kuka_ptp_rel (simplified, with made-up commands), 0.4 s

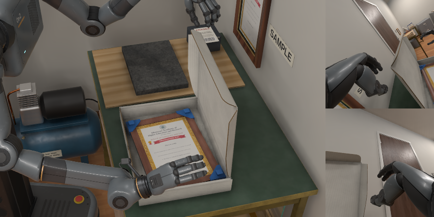R joints 5 27 -10 76 16 34 50, 658 -327 1040, 83 53 -17, 42 -40 81, 58, tips 17 9 124, 27 84 124, 6 84 124, -16 84 121. L joints 32 16 7 106 49 -79 -21, 662 176 1193, 34 -32 -89, -67 58 -46, 44, tips 17 -16 123, 26 -77 125, 6 -77 125, -15 -77 121. Torso joints 779. Camera 650 -1255 2077, -6 74 -67, 100 9 0

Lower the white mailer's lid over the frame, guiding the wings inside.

R: PTP_REL {A1 0.05, A2 0.01, A3 -0.02, A4 -0.08, A5 0.02, A6 0.02, A7 0.01}
R: GRIP(57.4)
L: PTP_REL {A1 -0.22, A2 -0.29, A3 -0.28, A4 -0.30, A5 0.03, A6 0.79, A7 -0.75}
L: GRIP(44.5)
